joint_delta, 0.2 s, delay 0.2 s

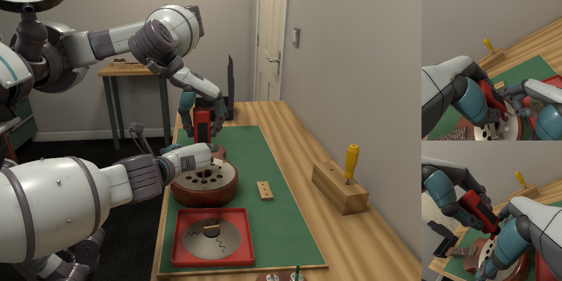R joints 90 81 -80 129 136 -12 15, 567 -146 208, -14 93 -34, 99 14 -1, 82, tips 21 -10 153, 21 129 153, 9 54 93. L joints 129 16 -90 116 67 -100 108, 605 -136 263, -1 -1 -100, -98 -18 2, 36, tips 20 -26 153, 29 -82 155, 6 -84 155. Torso joints 424. Base. Camera 641 -881 585, -2 90 -43, 100 1 -2

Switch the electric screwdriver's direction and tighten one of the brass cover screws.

R499488513476505483501498t500500500i500495501m500500499 L501500500500499499500485t503472493i501517495m500509497 B500500500
